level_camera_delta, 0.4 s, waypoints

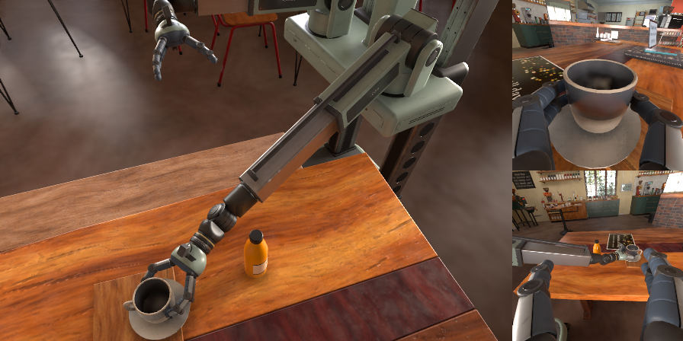R -175 560 791, 39 22 -89, -92 1 -40, 126, tips 0 -75 146, 12 74 147, -12 74 147. L -221 852 298, -57 17 -80, -81 0 58, 78, tips 0 50 146, 12 -45 146, -12 -45 146. Camera 1678, 1 78 63, 100 -1 0

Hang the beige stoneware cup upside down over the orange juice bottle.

L500490500500500500483t500472496i500522497m500522497
